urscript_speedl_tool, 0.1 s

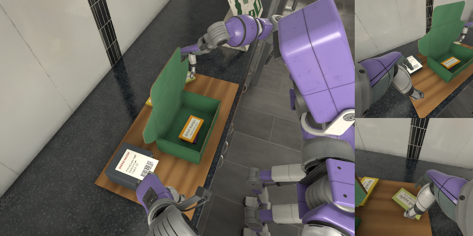R 3 666 735, -22 94 -27, -76 1 65, 52, tips 15 1 124, 15 92 125, 6 43 74, -10 40 66. L -44 566 190, 26 91 34, 79 0 -61, 49, tips 15 -3 124, 15 -91 126, 6 -44 74, -10 -40 66. Base. Camera 732, -3 81 59, 100 4 0

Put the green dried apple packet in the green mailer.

speedl(in_tool([-0.010, 0.002, 0.045, 0.00, 0.00, 0.00]), a=5) # right
rq_move(118) # right
set_thumb([0.000, 0.000, 0.000]) # right
set_index([0.000, 0.000, 0.000]) # right
set_middle([0.000, 0.000, 0.000]) # right
set_ring([0.000, 0.000, 0.000]) # right
speedl(in_tool([0.000, 0.000, 0.000, 0.00, 0.00, 0.00]), a=5) # left
rq_move(124) # left
set_thumb([0.000, 0.000, 0.000]) # left
set_index([0.000, 0.000, 0.000]) # left
set_middle([0.000, 0.000, 0.000]) # left
set_ring([0.000, 0.000, 0.000]) # left
set_base([0.000, 0.000, 0.00])
